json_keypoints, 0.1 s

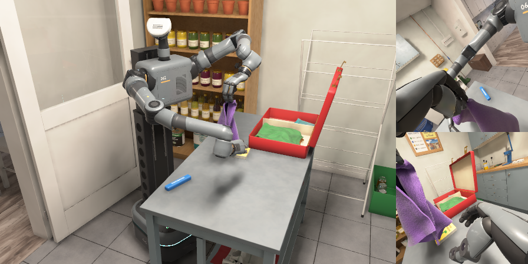R 580 -5 972, -74 36 -57, 43 90 0, 62, tips 17 8 124, 27 86 125, 6 86 124, -16 86 121. L 479 66 1170, 0 -24 -97, -2 97 -24, 0, tips 15 -43 121, 24 -54 124, 6 -58 125, -13 -50 121. Base. Camera 1565 -1035 1748, -69 58 -44, 65 76 -2
{"right": {"points": [668.7, -48.3, 1040.0, 561.9, -42.3, 972.0, 597.3, 31.3, 972.0], "thumb": [17.1, 7.6, 123.7], "index": [27.1, 85.7, 124.8], "middle": [5.6, 86.0, 124.4], "ring": [-16.1, 86.0, 121.0]}, "left": {"points": [478.8, 94.7, 1286.0, 478.7, 75.6, 1167.1, 479.1, 56.2, 1171.9], "thumb": [14.7, -43.4, 121.4], "index": [24.1, -54.1, 124.2], "middle": [5.6, -57.6, 124.9], "ring": [-12.8, -50.2, 121.1]}, "base": [0.0, 0.0, 0.000]}

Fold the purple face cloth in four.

{"right": {"points": [668.9, -48.2, 1040.0, 562.1, -42.3, 972.0, 597.6, 31.5, 972.0], "thumb": [17.3, 7.7, 123.6], "index": [26.9, 85.0, 124.8], "middle": [5.6, 85.8, 124.4], "ring": [-16.0, 85.7, 121.0]}, "left": {"points": [478.9, 94.6, 1286.1, 478.7, 75.6, 1167.2, 479.2, 56.2, 1172.0], "thumb": [20.4, -66.3, 110.2], "index": [22.4, -37.3, 116.1], "middle": [5.6, -48.1, 120.2], "ring": [-13.0, -50.9, 121.0]}}
